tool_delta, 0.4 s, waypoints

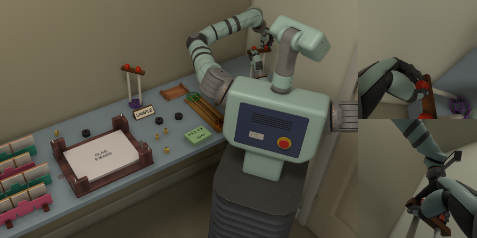R 346 1023 1656, -23 0 97, 0 -100 0, 1, tips 12 29 104, 13 48 106, 6 38 52. L 418 999 1670, -1 100 0, -82 -1 -57, 16, tips 14 -25 104, 21 -53 105, 5 -53 105. Base. Camera 1221, 0 66 75, 100 0 0

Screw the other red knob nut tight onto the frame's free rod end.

R500500500500500500499t505530484i507466480m500500500 L499499499500500601485t500486496i499507498m500506497 B500500500
